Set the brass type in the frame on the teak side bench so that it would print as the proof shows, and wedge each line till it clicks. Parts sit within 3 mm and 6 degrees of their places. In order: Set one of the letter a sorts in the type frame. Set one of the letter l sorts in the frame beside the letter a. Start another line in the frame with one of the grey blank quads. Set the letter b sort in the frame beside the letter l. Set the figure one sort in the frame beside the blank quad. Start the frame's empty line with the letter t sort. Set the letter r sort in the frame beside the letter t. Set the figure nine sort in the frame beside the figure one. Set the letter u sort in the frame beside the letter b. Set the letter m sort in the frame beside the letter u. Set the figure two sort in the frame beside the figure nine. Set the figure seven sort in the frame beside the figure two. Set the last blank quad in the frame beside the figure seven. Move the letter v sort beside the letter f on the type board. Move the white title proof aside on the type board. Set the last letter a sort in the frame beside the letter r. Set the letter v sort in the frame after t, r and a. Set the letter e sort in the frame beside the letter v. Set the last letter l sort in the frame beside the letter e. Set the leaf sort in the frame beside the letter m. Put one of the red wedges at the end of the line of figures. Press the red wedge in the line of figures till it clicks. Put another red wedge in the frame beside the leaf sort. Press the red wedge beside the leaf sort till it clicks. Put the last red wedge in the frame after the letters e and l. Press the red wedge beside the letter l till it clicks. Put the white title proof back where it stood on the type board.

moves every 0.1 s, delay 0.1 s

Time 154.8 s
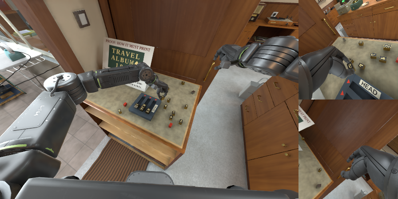C550 R573561348502588547505453588019t512517604i512561605m506536563r491534555l482532550e623541255 L520614347506598481413495451008t512475604i513445605m506462553r491465547l482465543e428565311

B515531500
B509519500
hold
hold
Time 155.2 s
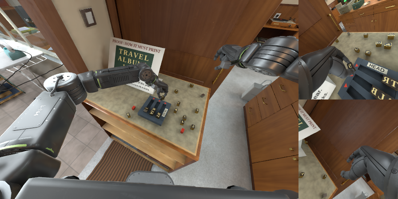C550 R574561347503588547504453588019t512517604i512561605m506536563r491534555l482532550e629541251 L522614345507598480413496451008t512475604i513445605m506462553r491465547l482465543e433564309

hold
hold
hold
hold
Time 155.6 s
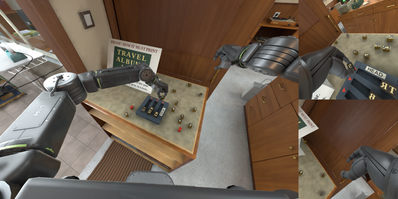C550 R573561348502588547504453588019t512517604i512561605m506536563r491534555l482532550e625541253 L521614346506598480413496451008t512475604i513445605m506462553r491465547l482465543e430564310

hold
hold
hold
hold
